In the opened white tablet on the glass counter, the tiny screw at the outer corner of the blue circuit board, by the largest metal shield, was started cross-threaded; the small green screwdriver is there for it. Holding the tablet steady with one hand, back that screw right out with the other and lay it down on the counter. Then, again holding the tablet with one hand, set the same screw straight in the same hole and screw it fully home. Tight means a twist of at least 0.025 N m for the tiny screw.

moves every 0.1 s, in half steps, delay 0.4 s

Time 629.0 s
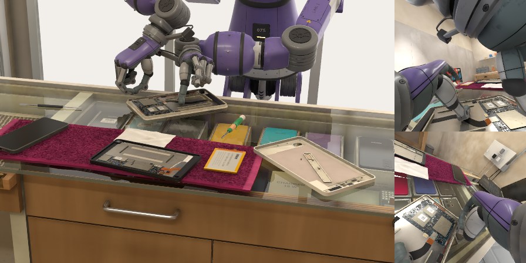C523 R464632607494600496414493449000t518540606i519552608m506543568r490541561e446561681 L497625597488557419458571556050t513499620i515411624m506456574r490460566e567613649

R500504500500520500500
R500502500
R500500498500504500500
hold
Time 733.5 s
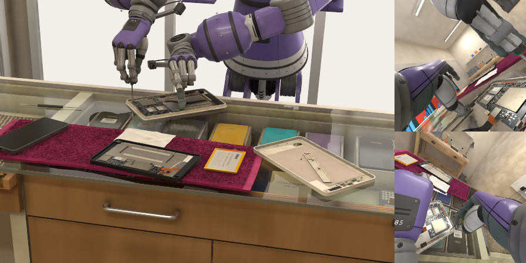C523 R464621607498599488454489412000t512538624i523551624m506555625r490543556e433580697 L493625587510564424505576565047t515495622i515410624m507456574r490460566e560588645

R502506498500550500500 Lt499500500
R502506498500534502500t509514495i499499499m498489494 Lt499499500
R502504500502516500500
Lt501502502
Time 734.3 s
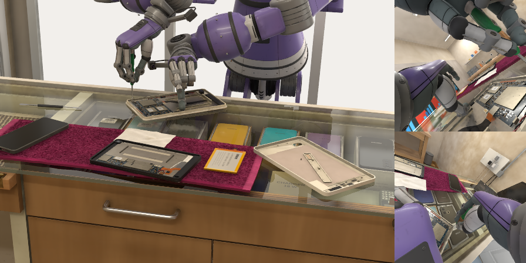C523 R464621607492599491416489447000t512539623i523551624m505553625r490543556e441580684 L493625587510564424505576565045t513493621i515410624m507456574r490460566e560588645

Rt502509497i499498499m500495497r500500501 Lt499505500
Rt501502499i500504500m501501499r500499505 Lt500505500
Rt501495501i500508501m501506500r500500507 Lt500506500
Rt501493501i500509501m501507500r500498508
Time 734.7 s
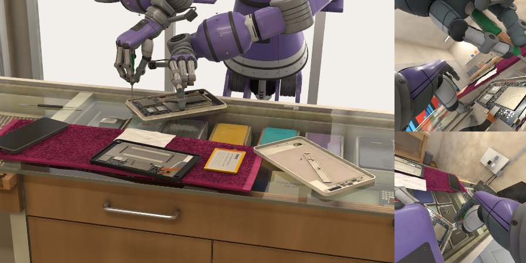C523 R464620607492599491416489447000t514539623i523551624m505554625r490543556e442580684 L493625587510564424505576565044t514493623i515410624m507456574r490460566e560588645

Rt501493501i500508501m501506500r500498506 Lt500507499
Rt500496500i500504500m501504500
Rt500499500i500501500m500501500 Lt500508499
R500506500500498500500i500499500
R498506500500468500500m500499500 Lt501508499
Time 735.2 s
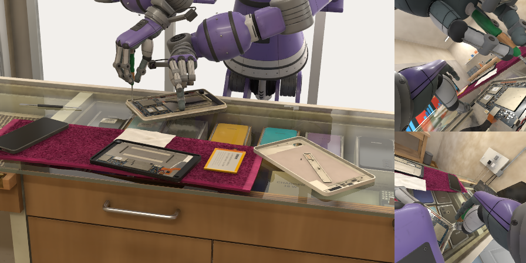C523 R464620607492599491416489447008t515536624i524558625m506558625r490542563e442580684 L492625587510564424505576565045t514493624i515410624m507456574r490460566e560588645

R498506500502424500500e451496571
R496506502502396500500 Lt502508499
R496506504500390498500 Lt502508499
R496504502498422498500t500503500i500496500m500497500 Lt502507499
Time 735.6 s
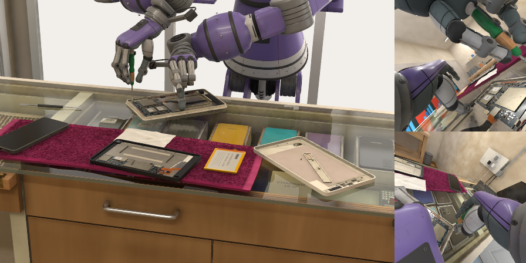C523 R464620607492599491416488447015t515532624i524562625m506562625r490540566e442580684 L493625587510564424505576565046t514494623i515410624m507456574r490460566e560588645

R496504500498462498500t500504500i500495500m500496500
Rt500504500i500495500m500496500 Lt501505500
Rt500504500i500495500m500495500 L500504500t501504500
Rt500504500i500495500m499500500 Lt501503500
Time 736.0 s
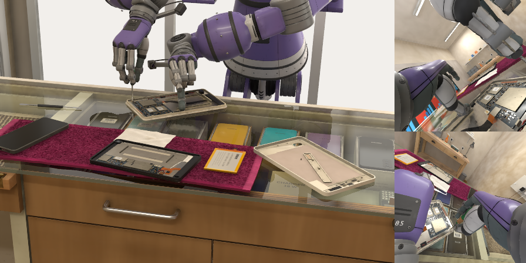C523 R464621607498599489464489407014t515532624i524561625m507561625r490540566e432580699 L493625587510564424505576565047t514495622i515410624m507456574r490460566e561588645

Rt500499500i500495500 Lt500503499
Rt500506498i499498499m499497498 Lt500502499
Rt501514495i498495497m500492497r500500497 Lt500501499
Rt502521491i497492495m500489495
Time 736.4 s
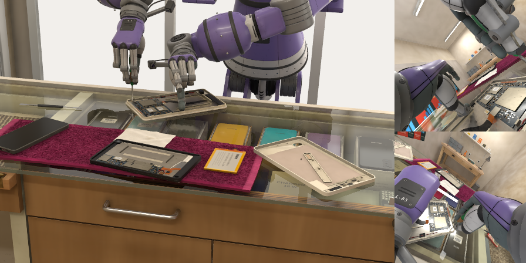C523 R464620607501599488480488403006t515536624i524556626m507558625r490540566e430580702 L493625587510564424505576565046t514495622i515410624m507456574r490460566e560588645

Rt502520492m500491496r500500497 Lt499501500
Ri498491496m499491496r500500497
R500506498r500500497 Lt498501500
R500506498500506500500
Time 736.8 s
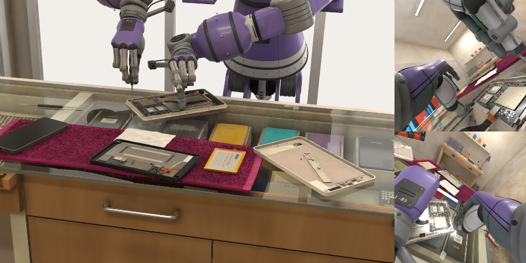C523 R464620607501599488480488403002t515537624i523553625m506556625r490540565e430580703 L493625587510564424505576565046t514494621i515410624m507456574r490460566e561588645

R500506498500526500500i498492497r500500497
R500506500502544500500e514496470
R500506500502554500500
R500506498500558502500r500501498
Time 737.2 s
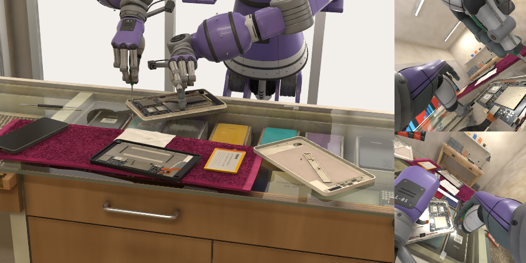C523 R464621607501599488479488403000t515539624i523552624m505555625r490540561e430580703 L493625587510564424505576565046t513494621i515410624m507456574r490460566e560588645

R500506498500560502500
R500506500500558502500e531498448
R500506500502558500500t505519492i499494497m500489494r500501499 Lt499500500
R498506500502550500500 Lt500500499
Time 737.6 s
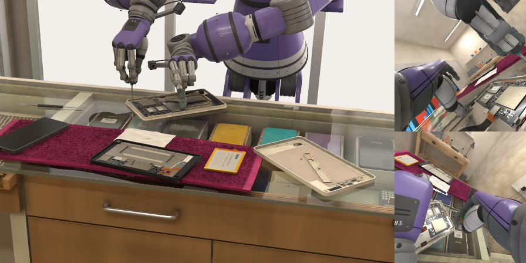C523 R464621607498599488451489414000t514539624i523551624m505555625r490540558e433580698 L493625587510564424505576565046t512494621i515410624m507456574r490460566e560588645

R498506500502530502500t507519493i499496498r500501499 Lt500499500
Lt502501502
Rt505518493i499496499m500491496r500501499 Lt503502503
Lt502501502
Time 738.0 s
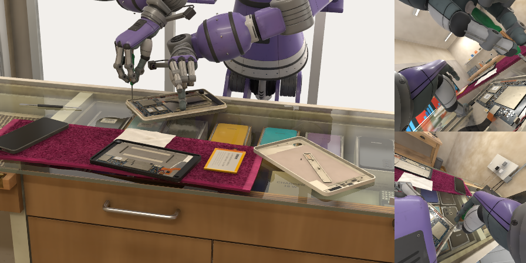C523 R464621607494599490421489440000t512539623i523549623m506556625r490542557e439579687 L493625587510564424505576565045t512494621i515410624m507456574r490460566e560588645

R498506498 L498502498t502503501
Rt505519492i498494497m499489495 Lt502504500
Rt503513496i499496498m500493497 Lt502505500
Rt501503499i500499499m500498499
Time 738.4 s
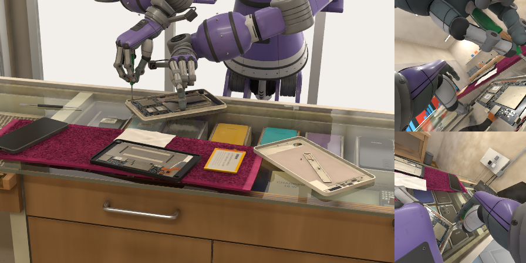C523 R464621607492599491416489447000t513540623i523549624m506555625r490543556e441580684 L493625587510564424505576565045t513493623i515410624m507456574r490460566e561588645

Rt501499500i500501500m501501500 Lt502506500
Rt501499500i500502501m500502500 Lt503506499
Rt501498500i500503501m500502500
Rt501498500i500504501m500502500 Lt502507499
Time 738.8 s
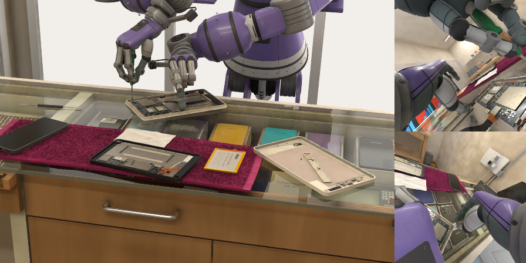C523 R465621607492599491416489447000t512540623i524548623m506555625r490543555e442580684 L493625587510564424505576565045t513493624i515410624m507456574r490460566e560588645

Rt500496500i500506500m500504500
Rt500498500i500506500m501504500
Ri500507501m501503500 Lt502507500
R496504500m501502499
R496504500500488500500i501506502m500500499
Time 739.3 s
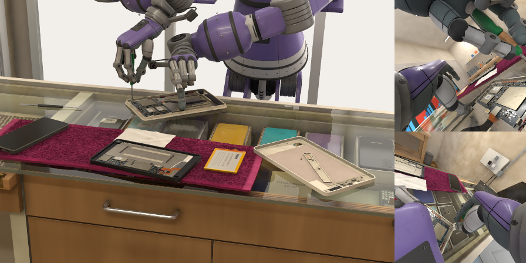C523 R465621607492599491416489447003t513537624i524550624m505558625r490543555e442580684 L493625587510564424505576565046t514494623i515410624m507456574r490460566e560588645

R494506500500450500500m500499500 Lt501506499
R494506502502414500500m499498501e449498577
R494506504502396500500t501499500i500502500r500498504 Lt501505499
R498506502500394500500m500499500r500499505
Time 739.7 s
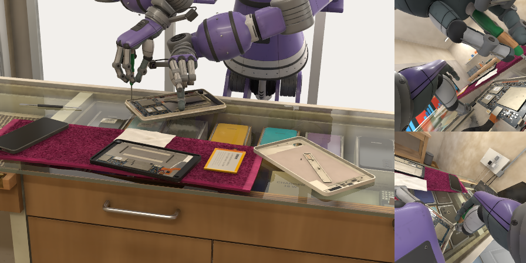C523 R465620607492599491417489446009t513535624i523554623m507563625r490543555e442580684 L493625587510564424505576565046t515495623i515410624m507456574r490460566e560588645

R498506500500402498500t502498501i500502501r500499505 Lt500504500
R496506500500408498500t502500501i500501501m501498500r500499508e485498538
R496504498498440498500t501503501i500497501m500495500 Lt499502499
R496504498498474498500t501505500i500495500m500495500 Lt498502499
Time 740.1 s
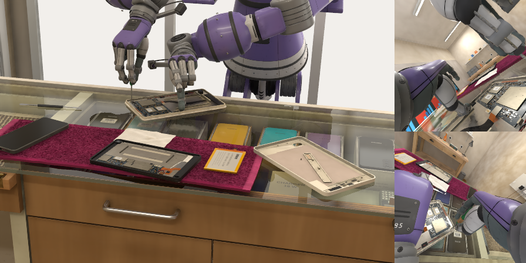C523 R464621607498599489461489408010t513535624i524558625m506561626r490542557e433579696 L493625587510564424505576565046t515495622i515410624m507456574r490460566e561588644

Rt500506500i500494500m500494500 Lt498501499
Rt500501500i500494500m500500499 Lt499500500
Rt500503499i499498500m500498499 Lt499499500
Rt501507498i499498499m500496498r500500499 Lt498499500
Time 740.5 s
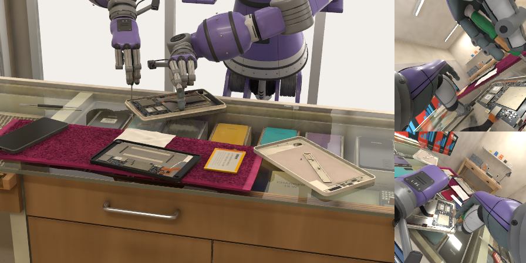C523 R464620607504599489513489401008t515535625i524559626m506558626r490540566e429579705 L492625587510564424505576565046t514494622i515410624m507456574r490460566e561588645

Rt501510497i499498498m499494498r500500497
Lt502502501
R500502500t501510497i499497499m499493498r500500497 Lt503503502
R500498500r500500497
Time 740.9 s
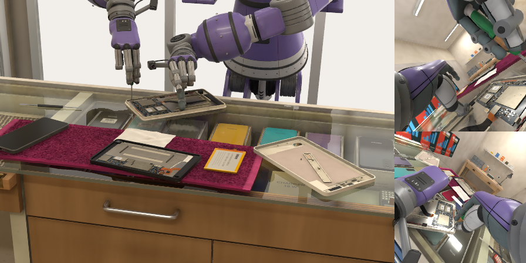C523 R464620607505599489514489402004t515536625i524553626m507558626r490540566e429580705 L492625587510564424505576565045t513493622i515410624m507456574r490460566e560588645

R500494500m500494497 Lt501503501
R500492500r500500497
R500482500t500507498i500499499m500495497r500500497 Lt501504500
R500472498 Lt502505500
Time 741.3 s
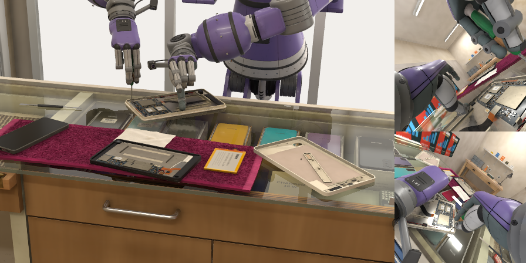C523 R464620607505599489514489402002t515538625i523553625m506557626r490541563e429580705 L493625587510564424505576565045t513493623i515410624m507456574r490460566e560588645

R500466498t500508497i500498499m500494497r500501498
R500462500t500507498 Lt502506500
R500468500r500502499 Lt502507500
R500478500t500509497m500493497 Lt500505500
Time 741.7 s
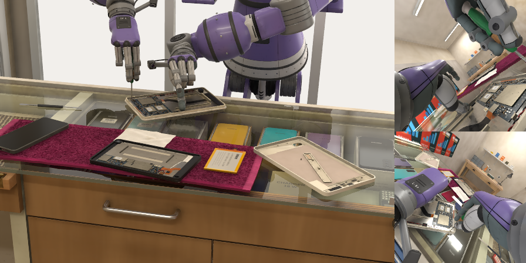C523 R464618607505599489514489402003t515538625i523553625m506557626r490541559e429579705 L492625587510564424505576565044t513493623i515410624m507456574r490460566e560588645

Rr500501499 Lt500506499
Rt499507498i500499500m500494498
hold
Rr500500501 Lt502506499
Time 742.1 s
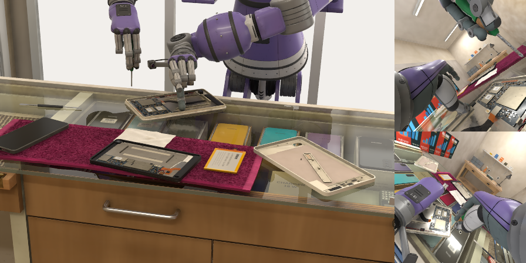C523 R464611607505599489514489402002t515538625i524553625m506557626r490542557e430577705 L493625587510564424505576565046t514494624i515410624m507456574r490460566e561588645

Lt503506500
Lt503506500
Lt503506500
L496504500t502506499
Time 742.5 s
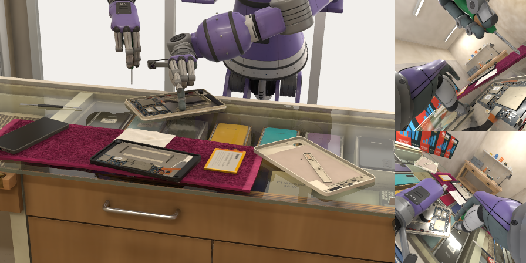C523 R464610607505599489514489402003t515537625i524553625m507557626r490543557e430577704 L493625587510564424505576565046t513495623i515410624m507456574r490460566e561588645

L494504500
L490504498e496514506
L488504498t502504500e494518506
L486506496t502503500e492518508
L484504496t501502500e490516510
L482504494t500501500e488516512
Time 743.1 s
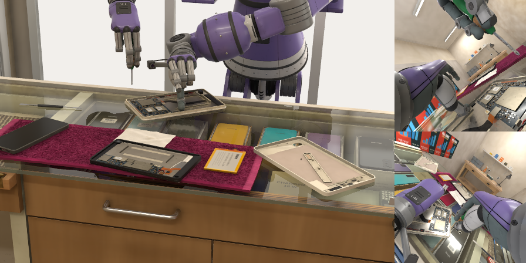C523 R464610607505599489514489402003t515537625i524553625m507557626r490543558e430577704 L492625587510564424505576565047t514496622i515410624m507456574r490460566e560588645

L484504496e486516512
L486504496t500500499e490514510
L488502496t499501500e492514508
L492502498e494514506
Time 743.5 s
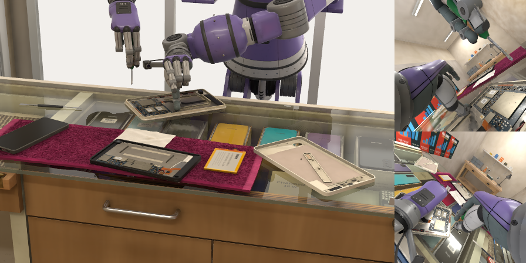C523 R464610607505599489514489402003t515537625i524553625m507557626r490543558e430577704 L489625586510564424505576565047t514495622i515410624m507456574r490460566e559591646

L496500498t501500500e498510504
Le498508504
L498502500
Lt502499500
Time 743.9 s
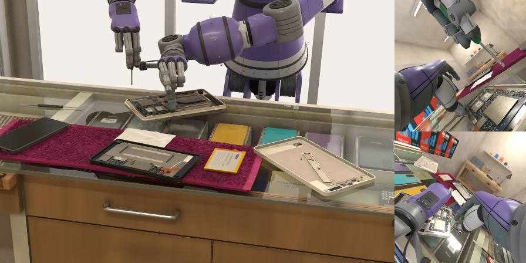C523 R464611607505599490514489402003t515537625i524553625m507557626r490543558e430577704 L487625586510565424505576565045t511494622i515410624m507456574r490460566e556594648

Lt501498500
hold
hold
Ri499500500m499493497r500499501
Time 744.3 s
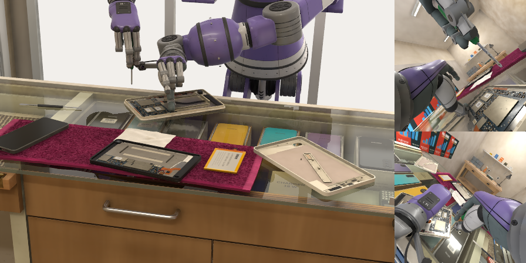C523 R464610607505599489514489402003t515537625i524553625m507557626r490543558e430576704 L486625585510564424505576565045t512493622i515410624m507456574r490460566e556596649

hold
L500502500
L500504498e502512502
L498504498e500516504
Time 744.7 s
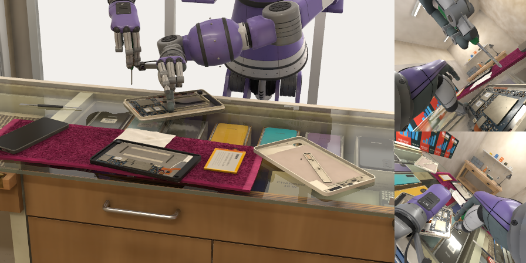C523 R464611607505599490514489402003t515537625i524553625m507557626r490543558e430577704 L486625585510564424505576565044t513492622i515410624m507456574r490460566e556596649

L496502496e496514506
L492502494e492510508
L490502494t500500501e490510510
L488502494e488510512
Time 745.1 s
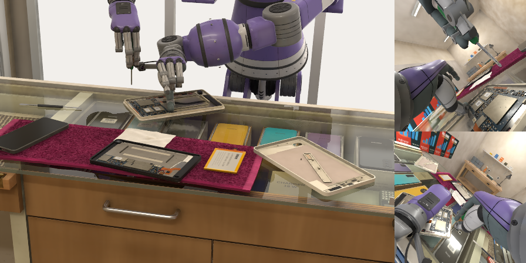C523 R464611607505599490514489402003t515537625i523553625m506556626r490542559e430577704 L486626585510564424505576565043t513491622i515410624m507456574r490460566e556597649

L488502492e486506512
L488502490t500502500e484502512
L488502492e484500512
L490502494t500504500
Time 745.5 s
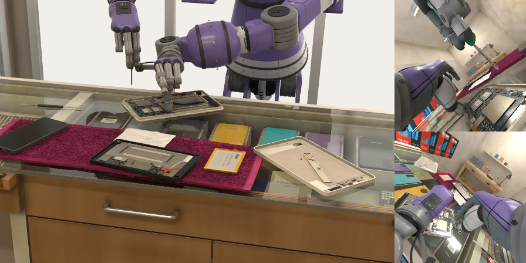C523 R464610607505599490514489402003t515537625i523553625m506556626r490542559e430577704 L484626584510564424505576565042t511491622i515410624m507456574r490460566e555599651

L492500496t501504501
L494502496t502504501
Lt503504501
Lt504505500
